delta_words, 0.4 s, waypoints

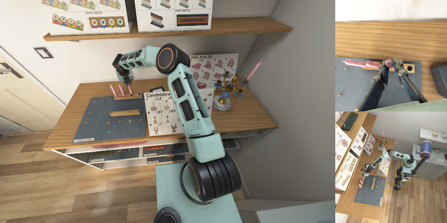R -304 558 692, -20 86 46, 92 0 40, 15. Base. Head -7 53. Camera 716, 0 80 60, 100 0 0

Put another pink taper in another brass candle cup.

R right 122 up 74 near 4 cw 9 tipright 1 close 7
